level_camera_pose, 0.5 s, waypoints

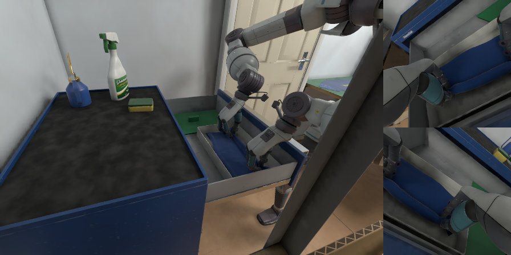R 207 473 718, 20 98 7, -92 21 -32, 1, tips 24 43 154, 34 64 155, 5 63 153. L 275 469 504, 20 98 7, 92 -21 33, 1, tips 22 -48 152, 29 -72 155, 7 -68 154. Base. Camera 507, 3 53 85, 100 -5 0
R552618430520598507408521468001t500500500i500500500m500500500 L569617376520598507592479533001t500500500i500500500m500500500 B500500500

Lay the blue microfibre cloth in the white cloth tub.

R552618430520598507408521468029t497488499i497519500m501520501 L569617376520598508592479533027t499516501i501488500m500485501
